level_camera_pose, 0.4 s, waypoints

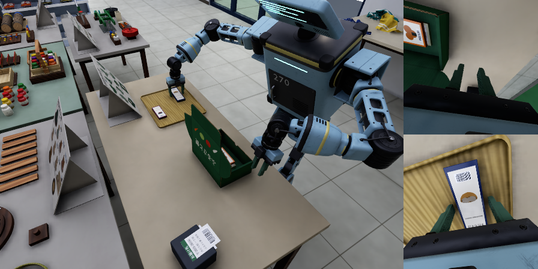R -169 867 1344, 0 100 1, 90 0 43, 73. L 212 725 589, -22 97 -13, 50 0 -87, 30. Base. Camera 888, 0 68 74, 100 1 0
R458717586500600501590500543073 L553681397478597487550500413030 B500500500

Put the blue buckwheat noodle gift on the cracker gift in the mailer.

R458717586500600501590500543044
